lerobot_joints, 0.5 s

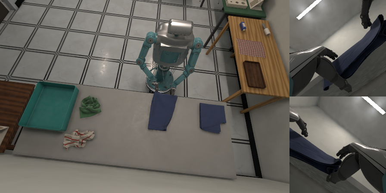R joints 24 21 -70 71 -113 -77 138, 498 -104 783, 98 12 -13, 13 2 99, 73, tips 15 3 125, 21 91 126, 4 91 125. L joints 31 9 -72 48 -116 -83 148, 532 72 768, 99 -14 -6, -6 1 -100, 96, tips 15 11 123, 21 -104 125, 4 -106 126. Torso joints 254. Base. Camera 1170 -263 2195, -39 2 -92, -9 99 6
{"right_j1.pos": 24.2, "right_j2.pos": 21.4, "right_j3.pos": -70.1, "right_j4.pos": 71.3, "right_j5.pos": -112.9, "right_j6.pos": -77.3, "right_j7.pos": 138.3, "right_grip.pos": 76, "right_thumb_x.pos": 15.0, "right_thumb_y.pos": 3.0, "right_thumb_z.pos": 124.7, "right_index_x.pos": 21.4, "right_index_y.pos": 91.4, "right_index_z.pos": 125.9, "right_middle_x.pos": 3.7, "right_middle_y.pos": 91.0, "right_middle_z.pos": 125.5, "left_j1.pos": 31.0, "left_j2.pos": 8.6, "left_j3.pos": -72.3, "left_j4.pos": 47.5, "left_j5.pos": -115.5, "left_j6.pos": -83.3, "left_j7.pos": 148.3, "left_grip.pos": 100, "left_thumb_x.pos": 14.7, "left_thumb_y.pos": 11.5, "left_thumb_z.pos": 123.2, "left_index_x.pos": 21.2, "left_index_y.pos": -104.1, "left_index_z.pos": 124.5, "left_middle_x.pos": 4.1, "left_middle_y.pos": -105.6, "left_middle_z.pos": 125.5, "t1.pos": 253.8, "forward.pos": 0.0, "left.pos": 0.0, "turn_left.pos": 0.0}

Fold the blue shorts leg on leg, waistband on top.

{"right_j1.pos": 24.6, "right_j2.pos": 21.5, "right_j3.pos": -69.9, "right_j4.pos": 71.9, "right_j5.pos": -112.5, "right_j6.pos": -76.6, "right_j7.pos": 137.9, "right_grip.pos": 66, "right_thumb_x.pos": 15.2, "right_thumb_y.pos": 7.7, "right_thumb_z.pos": 124.7, "right_index_x.pos": 21.4, "right_index_y.pos": 88.4, "right_index_z.pos": 125.9, "right_middle_x.pos": 3.7, "right_middle_y.pos": 87.2, "right_middle_z.pos": 125.5, "left_j1.pos": 31.0, "left_j2.pos": 10.3, "left_j3.pos": -71.9, "left_j4.pos": 51.7, "left_j5.pos": -115.0, "left_j6.pos": -81.6, "left_j7.pos": 146.2, "left_grip.pos": 87, "left_thumb_x.pos": 15.3, "left_thumb_y.pos": 2.0, "left_thumb_z.pos": 125.0, "left_index_x.pos": 21.1, "left_index_y.pos": -96.4, "left_index_z.pos": 126.1, "left_middle_x.pos": 4.1, "left_middle_y.pos": -99.6, "left_middle_z.pos": 125.5, "t1.pos": 253.8, "forward.pos": 0.0, "left.pos": -0.2, "turn_left.pos": 0.0}
